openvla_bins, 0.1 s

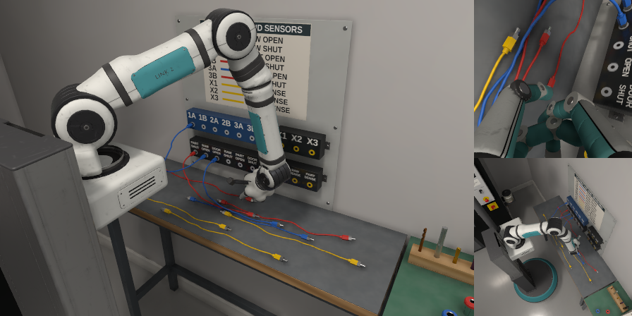R 47 117 1234, -25 30 92, 80 -48 37, 21, tips 0 -14 145, -14 4 120, 15 22 108, -8 12 147, 20 7 92. Base. Camera 1646, -4 -89 -46

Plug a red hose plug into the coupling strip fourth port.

121 131 134 127 116 122 34 128 128 128 128 128 128 128 128 128 128 128 128 128 128 128 128 128 128
